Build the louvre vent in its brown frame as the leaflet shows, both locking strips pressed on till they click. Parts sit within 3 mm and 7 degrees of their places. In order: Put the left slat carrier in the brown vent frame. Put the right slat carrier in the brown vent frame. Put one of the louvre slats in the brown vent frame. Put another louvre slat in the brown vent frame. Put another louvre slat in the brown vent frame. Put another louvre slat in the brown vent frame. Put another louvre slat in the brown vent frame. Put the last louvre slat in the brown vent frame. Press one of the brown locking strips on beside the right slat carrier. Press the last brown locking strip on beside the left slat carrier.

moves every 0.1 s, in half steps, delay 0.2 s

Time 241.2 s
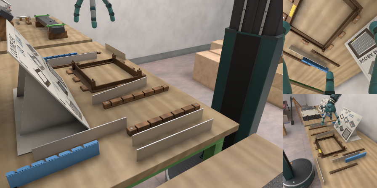C528 R456534476501600500424500436148t500416653i573542653m427542653e505457466

hold
R498502498500498500500
R495508486498492502500
R488520465494482504500
R481532443492470506500
R479544423492458508500e512566458
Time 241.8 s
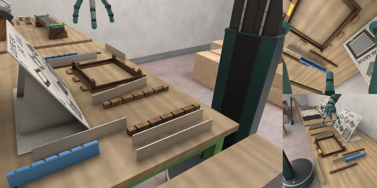C528 R455535474500600499426499432148t500416653i573542653m427542653e505458465

R480550405490448510500e518576451
R487552395488442509500e524582447
R497552394490440510500
R507550396492438510500
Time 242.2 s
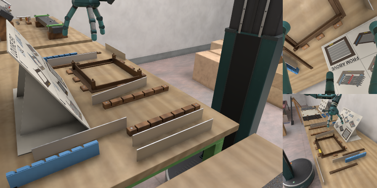C528 R451544457497599491452490413148t500416653i573542653m427542653e508470457

R516544407494442508500
R520536421496448506500
R521528437498456506500
R518520455500468506500
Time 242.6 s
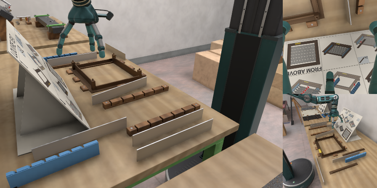C528 R454554436497599484494483402148t500416653i573542653m427542653e516486447

R513512475500482504500
R504506490500492502500
R500502498
R500500500
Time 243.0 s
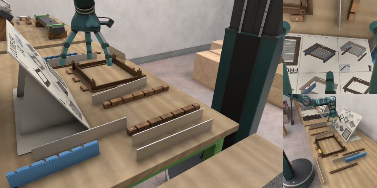C528 R457558428498598483515483403148t500416653i573542653m427542653e523495443

hold
R502500498t500502500i498499500m502499500
R512504493500492500500t500508500i493496500m507496500
R527510485500480500500t500512500i490494500m510494500
R547520474502464498500t500511500i490494500m510494500
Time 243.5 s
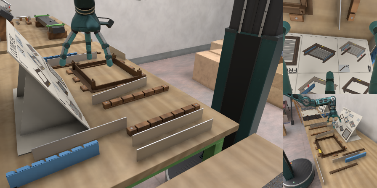C528 R457558428497598483515483403148t500416653i572542653m428542653e523496443

R564526465502450498500t500508500i491495500m509495500
R578530457502440498500t500505500i491495500m509495500
R584532454502436498500t500505500i491495500m509495500
R586534452502434498500t500506500i491495500m509495500
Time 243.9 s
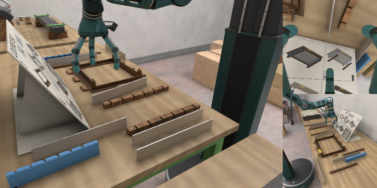C528 R466561423502599484538484409124t500429653i561535653m439535653e532506442

R586534452502434498500t500507500i491495500m509495500
R582532454502436498500t500508500i490494500m510494500
R574530457502442498500t500508500i490494500m510494500
R558524467502454498500t500508500i490494500m510494500
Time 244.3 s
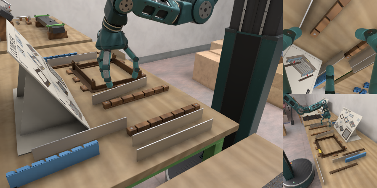C528 R485568413510599489576485437103t500436653i550529653m450529653e548519442

R539516478502468498500t500508500i490494500m510494500
R521508489500484498500t500508500i489494500m511494500
Rt500509500i489494500m511494500
Rt500512500i489494500m511494500
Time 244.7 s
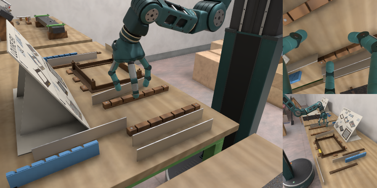C528 R497573406514599495593485466078t500446653i539522653m461522653e558524442

Rt500512500i490494500m510494500
Rt500513500i495497500m505497500
Rt500513499i496497499m504497499
Rt500505499i497498499m503498499 B500500498
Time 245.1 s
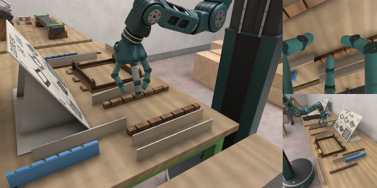C528 R498574406515599495594485468051t500459653i526515653m474515653e558524443

Rt500508497i486492495m514492495 B500500492
Rt500503500i499500500m501499500 B501500485
Rt500503501 B501500477
Rt500501501 B502500471
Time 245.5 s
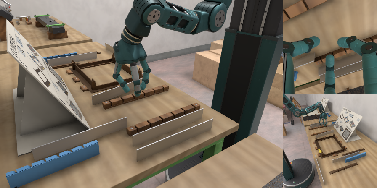C528 R498574407515599495593485467034t500470652i520512652m480512652e558524443

Rt500503499i496498498m503498498 B502500465
R498500502t500502500i501501500m499501500 B502500459
B502500452
B503500446
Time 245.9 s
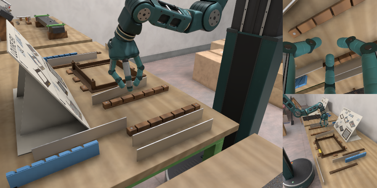C528 R492574415514599494590485460032t500474652i521512652m480512652e554524447

Ri502501501m498501501 B504500442
B504500437
B503500432
B503500428
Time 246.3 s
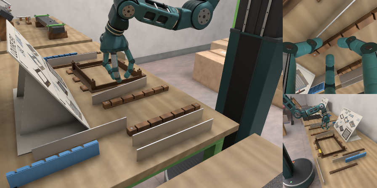C528 R482574433513599492583485446033t500475652i522512652m479512652e549524454

B504500424
B505500422
R500500502 B505500418
B505500415
